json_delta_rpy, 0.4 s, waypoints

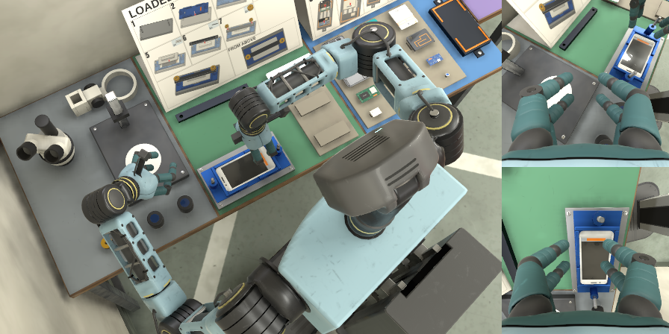R 375 -75 880, -3 -9 -100, -97 25 1, 46, tips 18 -30 131, 19 32 131, -19 32 131, -19 -33 131. L 480 136 913, 18 -69 -70, -97 -25 1, 34, tips 19 25 131, 19 -25 131, -19 -25 131, -19 25 131. Base. Camera 24 297 2151, 24 -24 -94, -69 -72 1

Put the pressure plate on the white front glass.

{"right": {"position": {"x": 60.6, "y": -145.6, "z": 8.0}, "rotation": {"roll": 3.1, "pitch": -1.1, "yaw": 0.0}, "grip": 0.31, "thumb": {"thumb_x": 0.0, "thumb_y": 4.5, "thumb_z": -0.5}, "index": {"index_x": 0.0, "index_y": -6.5, "index_z": -0.4}, "middle": {"middle_x": 0.0, "middle_y": -6.5, "middle_z": -0.4}, "ring": {"ring_x": 0.0, "ring_y": 7.8, "ring_z": -0.4}}, "left": {"position": {"x": 0.0, "y": -1.2, "z": 0.2}, "rotation": {"roll": 0.1, "pitch": 0.0, "yaw": 0.0}, "grip": 0.30, "thumb": {"thumb_x": 0.0, "thumb_y": 0.1, "thumb_z": 0.0}, "index": {"index_x": 0.0, "index_y": -0.1, "index_z": -0.1}, "middle": {"middle_x": 0.0, "middle_y": 0.1, "middle_z": 0.1}, "ring": {"ring_x": 0.0, "ring_y": -0.1, "ring_z": 0.1}}, "base": {"forward": 0.0, "left": 0.1, "turn_left": 0.0}}
